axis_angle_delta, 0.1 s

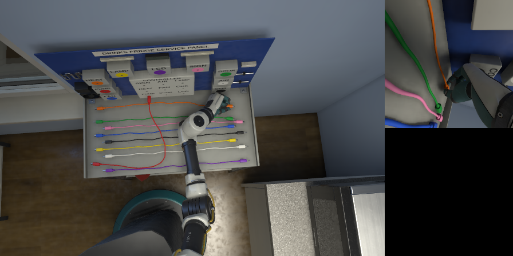R 490 -527 15, -24 -72 -66, 95 -32 0, 0, tips 14 38 124, 16 60 126, 7 44 67, -10 40 59, -21 40 54. Base. Camera 236 -290 1270, 17 -6 -98, -32 -95 0

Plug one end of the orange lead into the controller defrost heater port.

position: -1.1 1.7 1.4; rotation: -0.01 0.17 0.99 7.1; thumb: 0.2 1.2 -0.4; index: 0.2 -1.6 -0.6; middle: 0.0 0.0 -0.2; ring: 0.0 0.1 -0.2; little: 0.0 0.1 -0.1
base: 0.0 0.0 0.0
